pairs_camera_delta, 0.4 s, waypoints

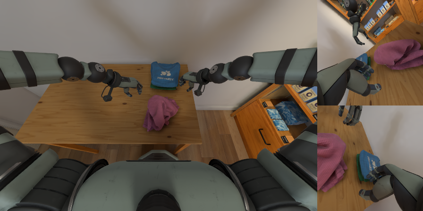R 140 -98 564, -4 45 89, -62 -71 33, 33, tips 12 17 104, 18 63 105, 3 62 105, -11 63 102. L -120 -60 535, 6 47 88, -91 39 -15, 32, tips 12 -17 105, 18 -62 105, 3 -62 105, -10 -62 102. Base. Head 0 60. Camera 564, 0 -50 -87

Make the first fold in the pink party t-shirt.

R: position x=-23 y=+38 z=+14 rotation rx=-3.0 ry=+2.7 rz=-0.4 grip=+1 thumb thumb_x=+0 thumb_y=-1 thumb_z=+0 index index_x=+0 index_y=+0 index_z=+0 middle middle_x=+0 middle_y=+0 middle_z=+0 ring ring_x=+0 ring_y=+0 ring_z=+0 | L: position x=+21 y=+105 z=-22 rotation rx=-0.9 ry=+10.1 rz=+23.5 grip=-1 thumb thumb_x=+0 thumb_y=+0 thumb_z=+0 index index_x=+0 index_y=+0 index_z=+0 middle middle_x=+0 middle_y=+1 middle_z=+0 ring ring_x=+0 ring_y=+1 ring_z=+0 | base forward=+0 left=+0 turn_left=+0.0
